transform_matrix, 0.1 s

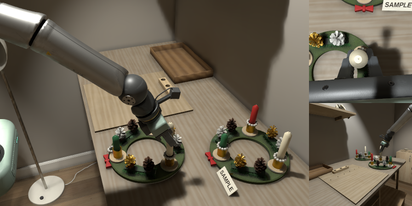R 622 -206 1015, 47 0 -88, 0 -100 0, 20. Camera 387 -767 1572, 26 78 -57, 94 -33 -1
matrix: 0.883 0.003 0.469 0.622 0.002 -1.000 0.002 -0.206 0.469 0.000 -0.883 1.015; gripper: 0.020

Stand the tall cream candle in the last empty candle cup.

matrix: 0.883 0.003 0.469 0.622 0.002 -1.000 0.002 -0.206 0.469 0.000 -0.883 1.003; gripper: 0.015
